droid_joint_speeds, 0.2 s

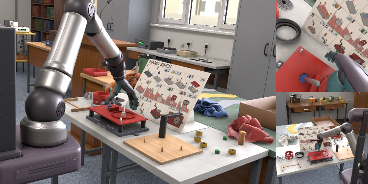R joints -34 34 -4 88 -15 40 43, 537 277 68, -26 1 -97, 97 -2 -26, 96, tips 14 -27 115, 21 122 115, 4 121 117, -13 121 113, -28 117 93. Torso joints 590. Base. Camera -333 -917 489, 61 75 -23, 78 -62 8

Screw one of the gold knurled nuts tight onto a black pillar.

[0.01, -0.11, 0.02, -0.07, 0.02, 0.18, -0.05, 0.00, 0.000, 0.000, 0.000, 0.000, 0.000, 0.000, 0.000, 0.000, 0.000, 0.000, 0.000, 0.000, 0.000, 0.000, 0.000, 0.000, 0.000, 0.000, 0.00]
